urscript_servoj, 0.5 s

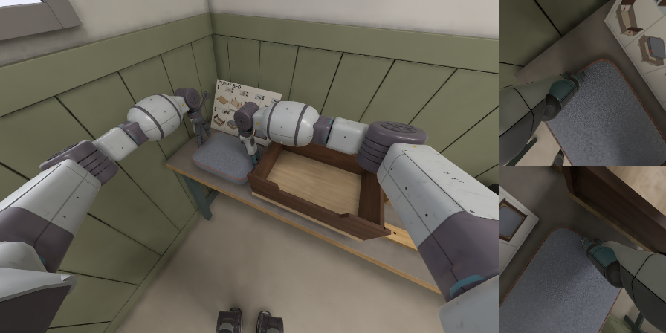R joints 85 17 -91 81 -104 75 -2, 734 121 922, 27 64 -72, -29 -66 -70, 41, tips 72 128 92, 38 183 111, 6 195 119. L joints 72 37 -61 66 -103 90 -90, 782 244 929, -29 -70 -66, -24 -61 75, 41, tips 72 -128 92, 38 -184 110, 7 -195 119. Torso joints 550. Base. Head 5 50. Camera 131 7 1525, 64 6 -77, 9 -100 0
servoj([1.4822, 0.2963, -1.5809, 1.4088, -1.8163, 1.3087, -0.0362]) # right
rq_move(167) # right
set_thumb([0.072, 0.128, 0.092]) # right
set_index([0.038, 0.183, 0.111]) # right
set_middle([0.006, 0.195, 0.119]) # right
servoj([1.2526, 0.6485, -1.0561, 1.1476, -1.8029, 1.5684, -1.5636]) # left
rq_move(167) # left
set_thumb([0.072, -0.128, 0.092]) # left
set_index([0.038, -0.184, 0.110]) # left
set_middle([0.007, -0.195, 0.119]) # left
set_torso([0.550])
set_base([0.000, 0.000, 0.0000])
set_head([0.0858, 0.8718])

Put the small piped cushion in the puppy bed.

servoj([1.5563, 0.3122, -1.5226, 1.4722, -1.7672, 1.3021, -0.0107]) # right
rq_move(198) # right
set_index([0.038, 0.169, 0.128]) # right
set_middle([0.006, 0.186, 0.129]) # right
servoj([1.3107, 0.6667, -1.0226, 1.2502, -1.7263, 1.6693, -1.4754]) # left
rq_move(200) # left
set_index([0.037, -0.170, 0.128]) # left
set_middle([0.005, -0.184, 0.133]) # left
set_base([0.000, 0.000, -0.0001])
set_head([0.0873, 0.8717])
